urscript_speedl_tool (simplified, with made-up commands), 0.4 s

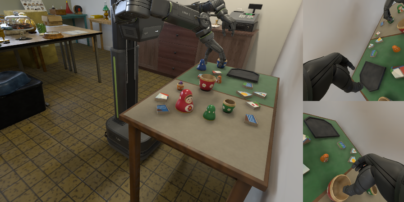R 317 267 843, -1 100 0, 96 1 -27, 51, tips 12 7 105, 17 71 105, 3 72 105, -11 72 102, -23 73 92. L 479 175 1128, 25 97 -7, -50 19 85, 26, tips 13 -13 105, 12 -66 105, 5 -36 62, -8 -34 55, -18 -33 50. Base. Camera 1205, 2 51 86, 100 -5 0

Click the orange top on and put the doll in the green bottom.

right: speedl(in_tool([0.174, 0.105, 0.081, 0.01, -0.02, -0.16]), a=5)
right: rq_move(92)
right: set_thumb([0.000, 0.000, 0.000])
right: set_index([0.000, 0.000, 0.000])
right: set_middle([0.000, 0.000, 0.000])
right: set_ring([0.000, 0.000, 0.000])
right: set_little([0.000, 0.000, 0.000])
left: speedl(in_tool([-0.215, 0.034, 0.007, -0.33, 0.21, -0.59]), a=5)
left: rq_move(175)
left: set_thumb([0.000, 0.000, 0.000])
left: set_index([0.000, 0.000, 0.000])
left: set_middle([0.000, 0.000, 0.000])
left: set_ring([0.000, 0.000, 0.000])
left: set_little([0.000, 0.000, 0.000])
set_base([0.000, 0.000, 0.000])
